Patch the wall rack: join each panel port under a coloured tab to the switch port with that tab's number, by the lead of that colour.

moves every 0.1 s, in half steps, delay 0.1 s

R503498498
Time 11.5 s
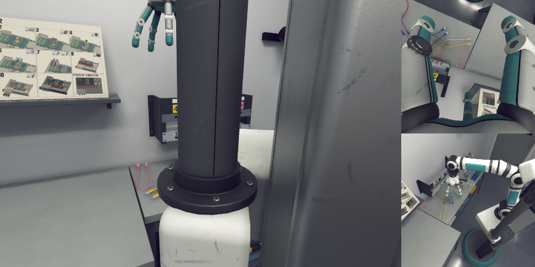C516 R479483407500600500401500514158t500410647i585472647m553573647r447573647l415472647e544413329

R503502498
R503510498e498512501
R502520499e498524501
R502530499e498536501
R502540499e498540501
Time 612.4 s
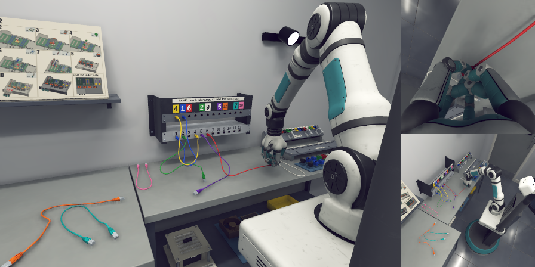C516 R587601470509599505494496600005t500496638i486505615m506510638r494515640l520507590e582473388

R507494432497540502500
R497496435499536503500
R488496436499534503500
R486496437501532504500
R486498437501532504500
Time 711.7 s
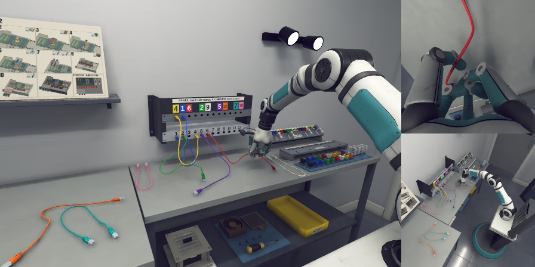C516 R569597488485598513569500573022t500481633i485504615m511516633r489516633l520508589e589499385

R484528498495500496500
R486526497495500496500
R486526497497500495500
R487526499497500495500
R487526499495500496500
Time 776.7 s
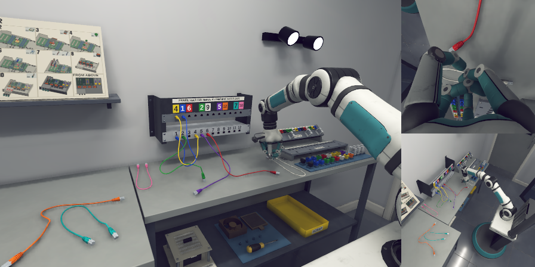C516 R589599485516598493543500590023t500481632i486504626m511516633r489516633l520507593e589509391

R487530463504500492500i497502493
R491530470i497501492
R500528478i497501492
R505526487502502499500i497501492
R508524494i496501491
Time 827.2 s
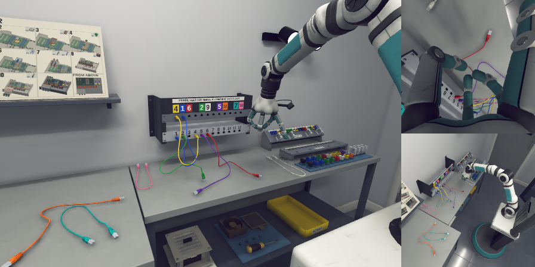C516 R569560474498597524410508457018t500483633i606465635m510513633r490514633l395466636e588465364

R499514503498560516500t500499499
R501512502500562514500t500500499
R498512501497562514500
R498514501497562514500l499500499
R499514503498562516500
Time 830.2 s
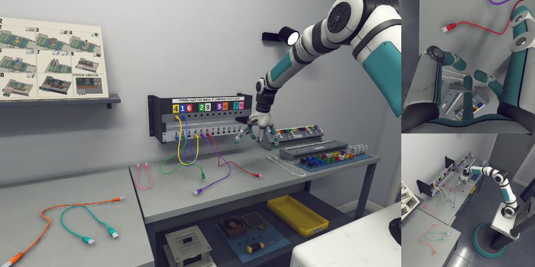C516 R567575478498598520510480597021t500481633i596469641m511515633r489515633l422475649e586473373

Rl520507503
Rl521507501
Rl520506500
Ri494502503l520506498
Ri489504505l520506497
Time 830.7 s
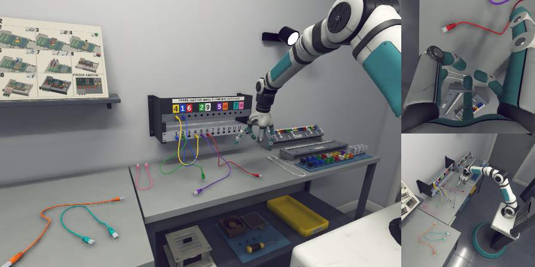C516 R567575478498598520510480597021t500481633i595469642m511515633r489515633l452485652e586473373

Ri480507508l519506495
Ri480507507l519506494
Ri480507506l518506493
Ri479507504l518506492
Ri479507502l517506490
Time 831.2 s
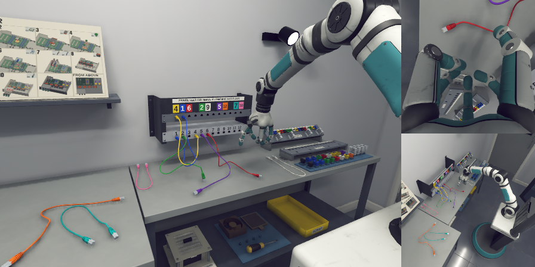C516 R567575478498598520510480598021t500481633i570477651m511515633r489515633l481494644e586473373

Ri479506501l516505489
Ri479506499l515505488
Ri480506498l514505487
Ri480507496l513504486
Ri481507495l512504486
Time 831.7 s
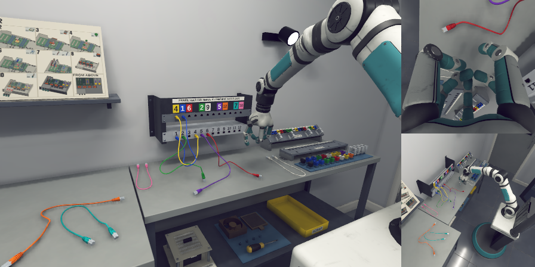C516 R567575478498598520510480598021t500481633i542486652m511515633r489515633l502501629e586473373

Ri481506494l511504485
R502502499500502500500i482506492l510503485
R502524499492510496500i482506491l509503484
R500550500483520490500i483505490l505502487
R498566501479524487500i484505489l503501489
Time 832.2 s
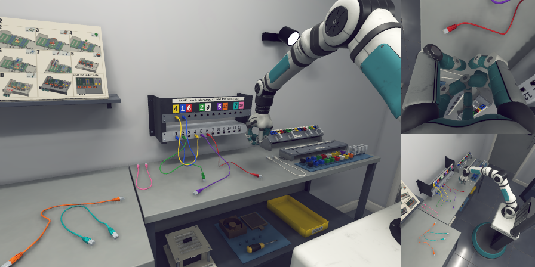C516 R567577478499598518512482598022t500481633i514496642m511515633r489515633l518506608e585474374

R498566501479526487500i485505488l500500492
R500564500478526489500i486505487l500500493
R500558500479526490500i487504486
R502536499488516493500i488504485
Ri490504485
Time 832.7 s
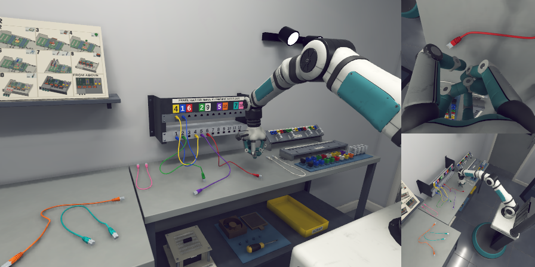C516 R566595478513599495536500593022t500481633i490503623m511515633r489516633l520507594e580493388

R502498496i493503487
Ri494502489
Ri495502490
hold
hold
Rl499499503
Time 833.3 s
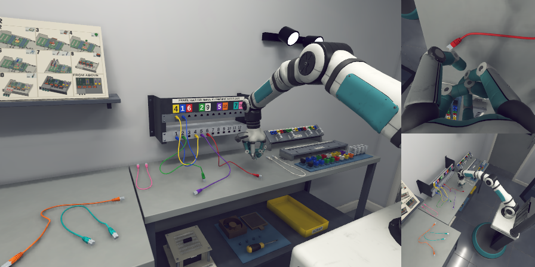C516 R567596478513599495536500593022t500481633i486505615m511515633r489515633l521507590e580495388

hold
Ri495501492
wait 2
R499512484498502501500
R499528470498506501500
R496534462500506500500
R497534463502506499500
R499532470
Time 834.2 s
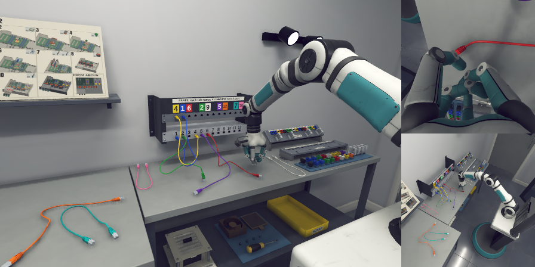C516 R566601473513599494539500592022t500481633i486505615m511515633r489515633l521507590e579493387

R501530477501502502500
R503526486
R504524492
R505520497
R505516497
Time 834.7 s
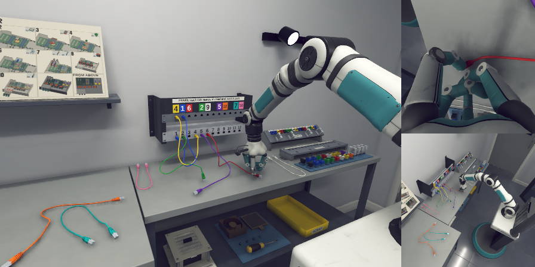C516 R566609468512599495541500591022t500481633i486505615m511515633r489515633l521507590e579492387

R503510498500502500500
R502508499
R500508500500500500500
R501508497
R501504497
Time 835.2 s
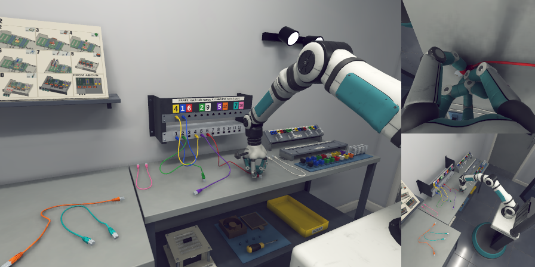C516 R566613468512599494541500591022t500481633i486505615m511515633r489515633l521507590e579494388

R502500499
hold
hold
hold
Rt500510508m495493501r505493501
Rt500514503
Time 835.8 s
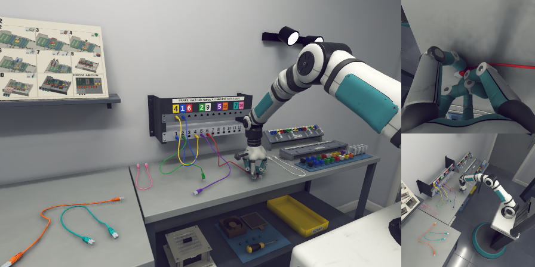C516 R566614468513599494541500591022t500481633i486505615m511515633r489515633l521507590e579495388

Rt500520493m495493501r505493501
Rt500525481m494492498r505493500
Rt500524480m494492497r505492499
Rt500524479m494491496r504489497
Rm495488494r504487495
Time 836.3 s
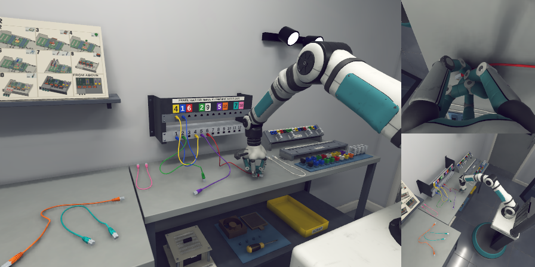C516 R566613468513599495541500591008t500496635i486505615m506513637r492516639l521507590e579495388

Rt500521480r504486494
Rr504485494
hold
hold
R505504497r503491497
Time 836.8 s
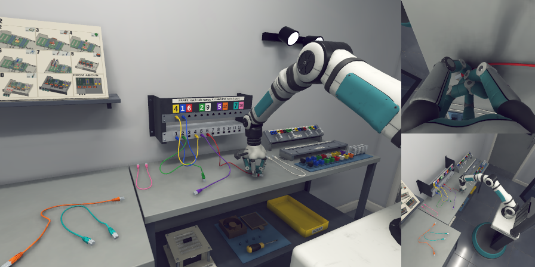C516 R566613468513599495541499591008t500497636i486505615m506513639r491517640l521507590e579494388

R505502497497500499500
R505496497r503490496
R503490498498500501500
R502484499t500518481r503487494
R500480500m495485491
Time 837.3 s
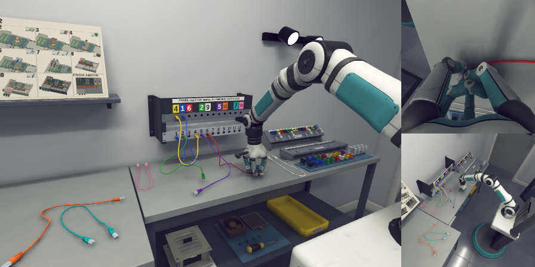C516 R567611468513599494541500591010t500499635i486505615m506514640r491520643l521507590e579494388

R498478501
R498478501
hold
R499494498
hold
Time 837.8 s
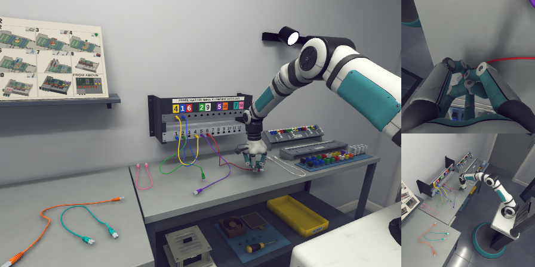C516 R566607468512599494541500591010t500499635i486505615m507514640r492520643l521507590e579492387

hold
R501488497501502502500
R499478496505502504500
R500466493509504506500
R499456491510506508500
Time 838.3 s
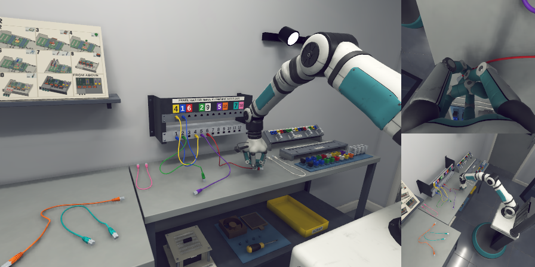C516 R566604468511599496542499591010t500499635i486505615m507515640r492521643l521507590e579490386

R495444489514508510500
R494436487517510510500
R493430486518512512500
R489430483515514512500
R485432481512516511500
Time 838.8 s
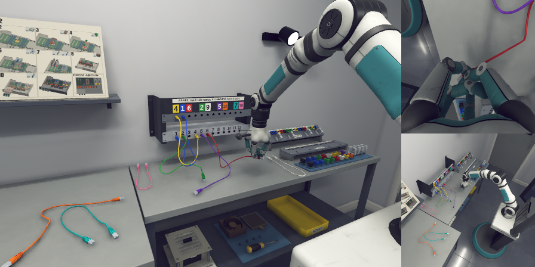C516 R563589465501600510551491586010t500500635i486505615m507515640r492521643l521507590e582476375

R481434479512516511500
R474434476510518510500
R468436471507522510500
R464438469504524509500
R463438467504524509500
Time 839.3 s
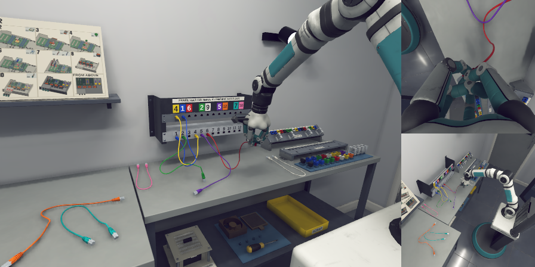C516 R557573460495598518564489576010t500499635i486505615m507515640r492521643l521507590e584464361

R459442465502522511500
R459446465501522509500
R458456463500520507500
R460466462500518507500
R461482464500514507500
